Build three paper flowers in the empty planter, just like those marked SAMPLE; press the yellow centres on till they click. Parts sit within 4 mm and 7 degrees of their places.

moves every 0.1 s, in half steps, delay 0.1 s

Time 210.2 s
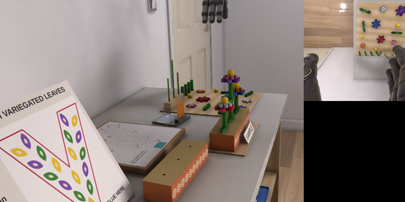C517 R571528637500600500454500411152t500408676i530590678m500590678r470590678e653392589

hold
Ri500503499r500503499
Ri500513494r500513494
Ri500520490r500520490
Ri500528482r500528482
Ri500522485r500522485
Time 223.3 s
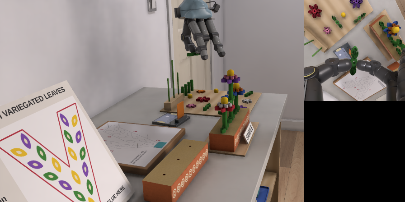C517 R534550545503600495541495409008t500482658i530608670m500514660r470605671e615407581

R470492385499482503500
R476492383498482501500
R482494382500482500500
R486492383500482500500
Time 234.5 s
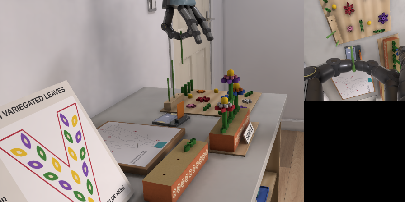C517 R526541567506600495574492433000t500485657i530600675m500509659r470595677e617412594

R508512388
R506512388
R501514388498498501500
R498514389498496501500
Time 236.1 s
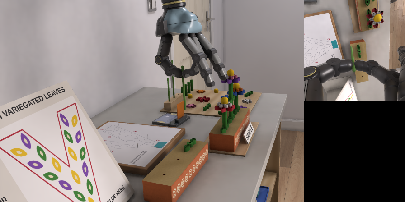C517 R518556476508600495578491438000t500485657i530600675m500509659r470595676e583431548

R491558456
R496546480499498503500
R499526496
hold
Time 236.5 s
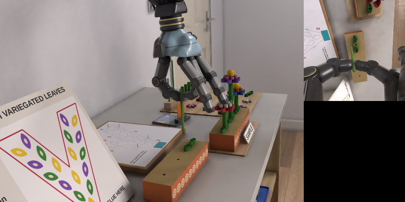C517 R516567468507600496579492440000t500485657i530600675m500509659r470595676e579437543

hold
hold
hold
R514504497
R526510490498500501500e502496506
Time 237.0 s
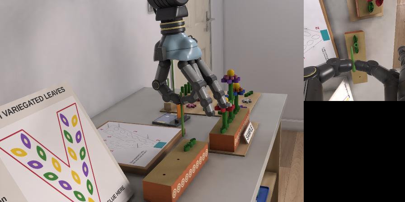C517 R516568468506600495579492440000t500485657i530600675m500509659r470595676e579437543

R524512491
R513512495498500501500
hold
hold
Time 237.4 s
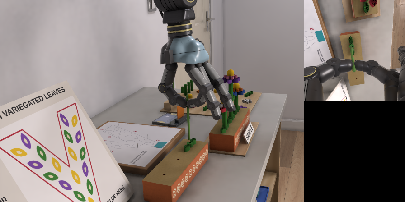C517 R520570466506600494579492440000t500485657i530600675m500509659r470595676e579437543

R503498501
hold
R500500500
R500502500
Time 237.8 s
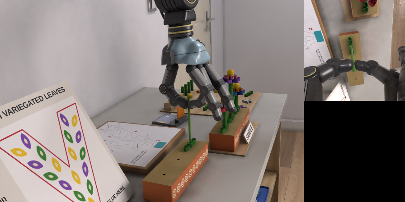C517 R521570466506600494579492440000t500485657i530600675m500509659r470595676e579437543

R501504502
R501506502
R501508502
R500510500
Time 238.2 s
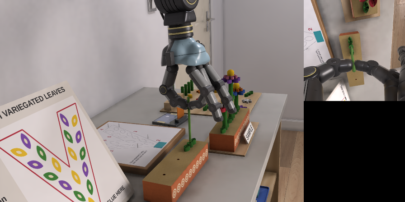C517 R521571466506600494579492440000t500485657i530600675m500509659r470595676e578438543

R500510500
R500498500
hold
hold
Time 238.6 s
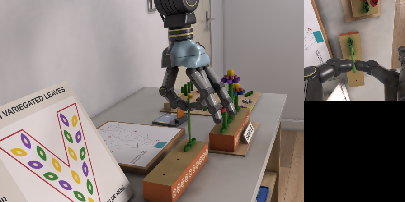C517 R521571466506600494579492440000t500485657i530600675m500509659r470595676e578438543

hold
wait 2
R501502502
R501506502
R500508500
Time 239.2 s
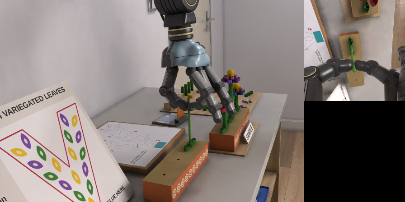C517 R521572466506600494579492440000t500485657i530600675m500509659r470595676e578438543

R500510500
R500510500
R503510501
R502510499
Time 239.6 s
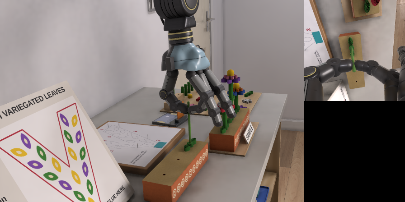C517 R521574466506600494579492440000t500485657i530600675m500509659r470595676e577439543

R500510500
R500510500
R501510502
R502510499
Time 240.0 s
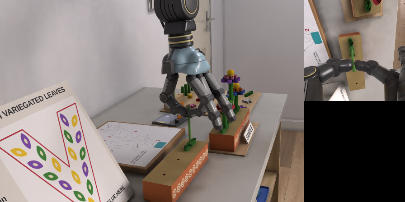C517 R521576466506600494579492440000t500485657i530600675m500509659r470595676e577440542

R500510500
R500512500
R501512502
R500510500
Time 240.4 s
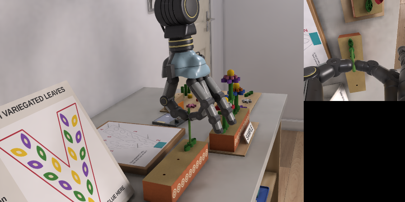C517 R521579466506600494579491440000t500485657i530600675m500509659r470595676e576442542

R500508500
R500510500
R501510502
R501510502
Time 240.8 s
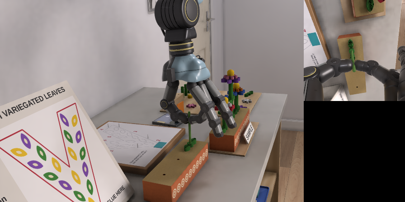C517 R521581466506600494579492440000t500485657i530600675m500509659r470595676e575443542

R501510502
R500510500
hold
hold
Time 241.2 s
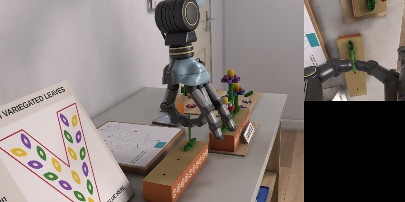C517 R521583466506600494579492440000t500485657i530600675m500509659r470595676e575444541

hold
Rt500505498m500491495
R501498502t500502499m500496498
Rt500499500m500499500
Rm500501500
Rt500499500
R500496500m500501499
R500482500t500498499m500502499
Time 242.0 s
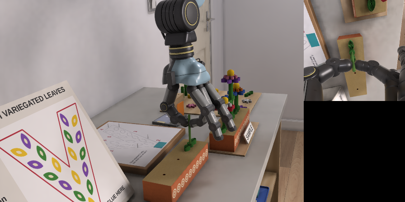C517 R521583466506600494579492440003t500483657i530600675m500510660r470595676e575443541

R501460502t500493500i500506497m500508500r500507497
R500430506t500489500i500514491m500513500r500517491
R500408515500502500500t500490501i500518488m500512501r500517490
R500402534500504500500t500495501i500514489m500507501r500516490
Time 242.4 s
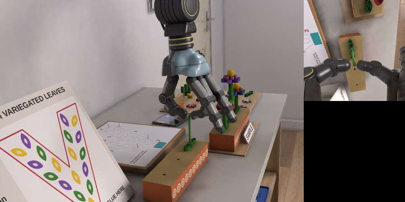C517 R521572467506600494579492440019t500476657i530608670m500519659r470605672e579436544

R499408558500506500500i500511492r500514490
R497426581500506500500r500512491
R496446598502506499500r500507494
R495468609i500505496r500504496
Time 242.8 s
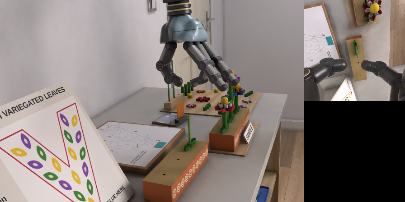C517 R520555480504600494577493437027t500473658i530619662m500524660r470622660e588425555

R497482613501504497500i500505496
R496496615499506498500i500504496
R496502615500506500500
R496506615502504499500i500503497
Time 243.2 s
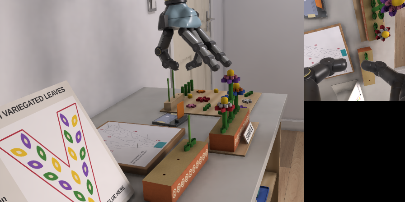C517 R520552503505600494575492434027t500473658i530622659m500524660r470624657e595421568

R498504615502504499500i500503497
R498504615502506499500
R500504616i500505496
R504506614500504500500
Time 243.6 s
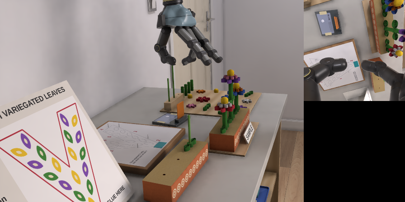C517 R519553527505600494572493431027t500473658i530621660m500524660r470624657e600419580

R505506616500506500500i500504496
R507504616502506499500i500501499
R510504614502504499500
R512506613502504499500
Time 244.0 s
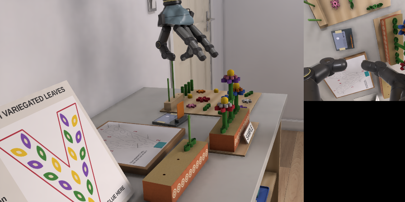C517 R520554551504600494570493429027t500473658i530625656m500524660r470624657e606418591

R515506616500506500500
R519504615500506500500
R520504612
R522504612503504501500
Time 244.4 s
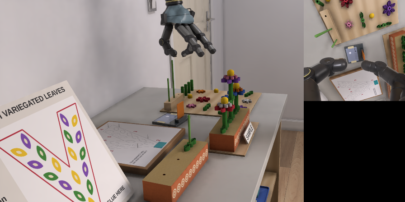C517 R524555575504600494568493427027t500473658i530625656m500524660r470624657e613418601

R522506612503506501500
R524506611502506499500
R523508613500506500500
R522516612
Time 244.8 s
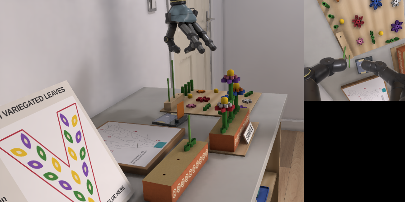C517 R529556597504600495565493425027t500473658i530625656m500524660r470624657e620419610

R523526609502504499500
R522544601502506499500
R518562590e504542550
R515582576503506501500e494552550
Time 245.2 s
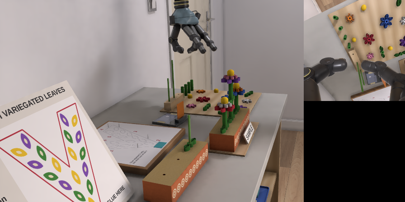C517 R533563619504600494562493422027t500473658i530625656m500524660r470624657e623426620

R514594557e482556541
R509602533503506501500e473556530
R505600519e467554519
R501580508501504502500
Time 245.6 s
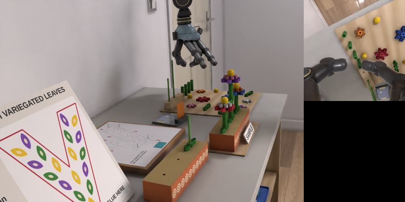C517 R536583630504600495560494420027t500473658i530625657m500524660r470624657e618438628

R501554502501504502500
R501526497
R501510497502502499500
hold
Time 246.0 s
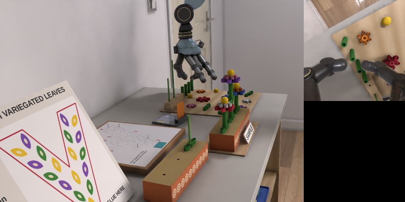C517 R536593631503600495558494419027t500473658i530625657m500524660r470624657e615442629

hold
R499516503t500502500m500498500
R499532503t500505500m500495500
R499536503t500505500m500495500
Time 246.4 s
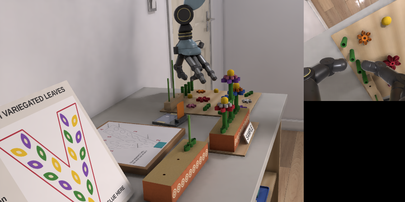C517 R536595631504600495558494418025t500474658i530625657m500523660r470624657e614444629

R499526503t500505500m500495500
R500514500m500495500
Rt500503500m500495500
Rt500503500m500495500
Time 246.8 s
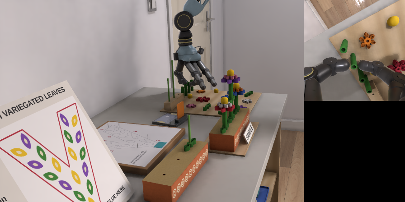C517 R536600631504600495558494418014t500479658i530625657m500517660r470624657e612447630

Rt500504500m500495500
R500500500t500504500m500495500
Rt500501499i500499501m500498499
R500498500t500502498i500495505m500495497r500495505
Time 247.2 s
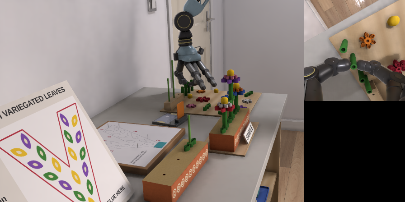C517 R536600631503600496558494418008t500482659i530625657m500513661r470624657e612446630

R500482500i500493506m500495496r500493506
R500462500t500504498i500492507m500494497r500493506
R500440500i500492506r500492506
R500426500500498500500i500495504r500492506
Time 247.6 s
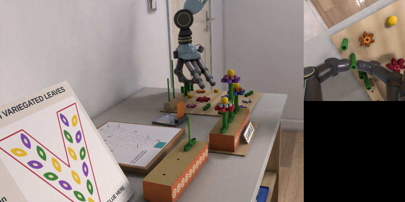C517 R536594631503600496558495418008t500481658i530616664m500513660r470618663e615442628

R500406496r500492506
R499392486i500496503r500492505
R497388469500498500500i500498501r500494504
R493394454
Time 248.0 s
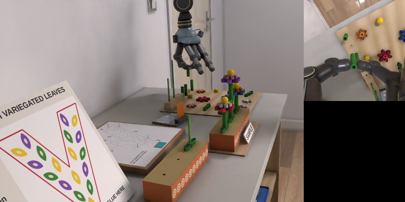C517 R536575629503600496558495419007t500482658i530611668m500513660r470608670e622429623

R491410433497496499500r500495502
R490426414i500497502r500497501
R489448399499498498500i500495503r500497501
R487466389499498498500r500497502
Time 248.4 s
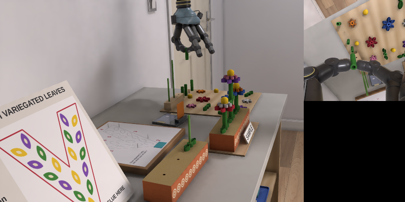C517 R534557615503600496560495420007t500482658i530609669m500513660r470603672e625419613

R485480385
R485490385500498500500i500497502
R487494385500496500500
R486496383
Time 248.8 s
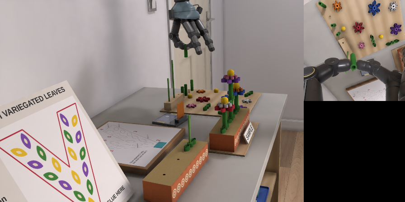C517 R531553591503600496561495421007t500482658i530605672m500513660r470600674e620415603

R486496383
R486496383498498501500
R486494383
R486496383499496498500
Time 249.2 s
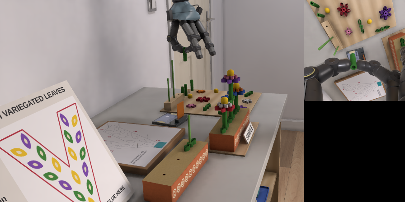C517 R528552567503600496563495422007t500482658i530603673m500513660r470600674e614413593

R486496383
R486496383
R487494385498498501500
R487496385498496501500
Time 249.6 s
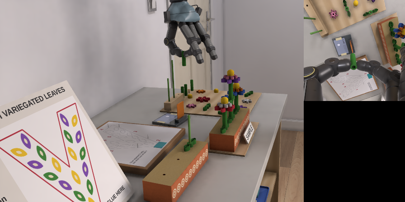C517 R525552543504600496564494423007t500482658i530603673m500513660r470600674e606414582

R485496384
R485496384501498502500
R486496383501498502500
R489496384498496501500
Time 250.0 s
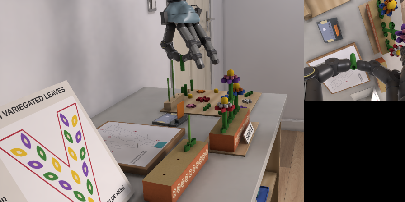C517 R521551519504600496565495424007t500482658i530603673m500513660r470600674e599417570

R486498383
R485500385500498500500
R486508383500498500500
R488518387
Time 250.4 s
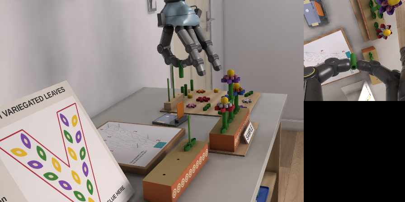C517 R519551495504600496566494425007t500482658i530603673m500513660r470600674e591422557

R489538399499498503500
R490552418499496503500
R495554448
R497546475500498500500
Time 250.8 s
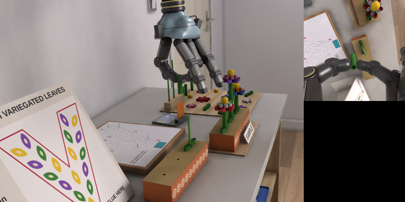C517 R516559475504600496568494427007t500482658i530603673m500513660r470600674e583430546

R500526496
hold
hold
hold
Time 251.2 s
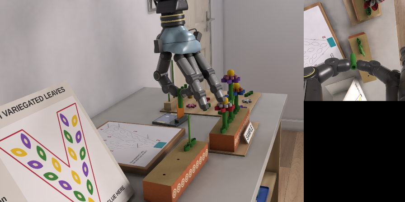C517 R516564473504600496568494427007t500482658i530603673m500513660r470600674e582432544

hold
hold
R511502485
R520504469498500501500
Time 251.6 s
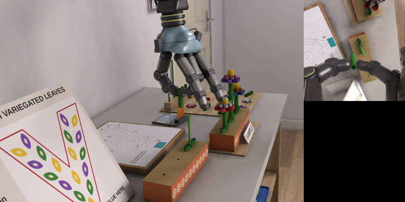C517 R516564473504600496568494427007t500482658i530603673m500513660r470600674e582432544

R523506465
R517506476
R512508487
R507508491
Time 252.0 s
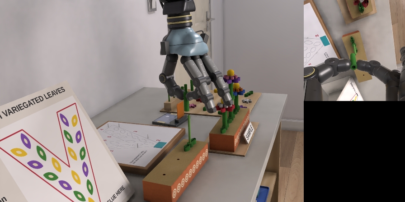C517 R520565467504600496568494427007t500482658i530603673m500513660r470600674e582432541

hold
hold
hold
hold
R500500500
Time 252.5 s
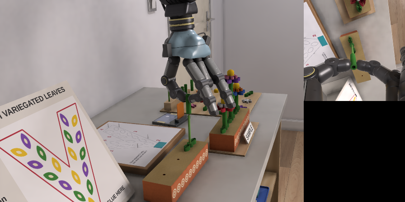C517 R521566466504600495568494427007t500482658i530603673m500513660r470600674e582432540

hold
R502504499
R502506499
R500510500
R500510500
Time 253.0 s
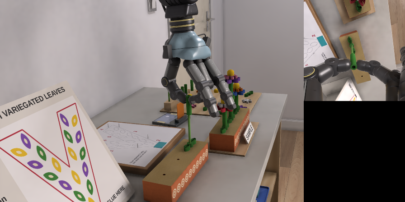C517 R521567466504600495568494427007t500482658i530603673m500513660r470600674e582433540

R501512502
R501510502
R500510500
hold
